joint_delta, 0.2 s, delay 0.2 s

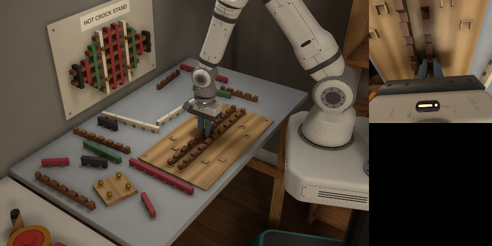R joints 9 33 130 0 17 104, 446 -64 824, -1 0 -100, 92 -40 -1, 13. Torso joints 504. Base. Camera 238 1113 1671, 19 -81 -56, -98 -22 -2

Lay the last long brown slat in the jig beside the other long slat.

R500501500501498499514 B500500500
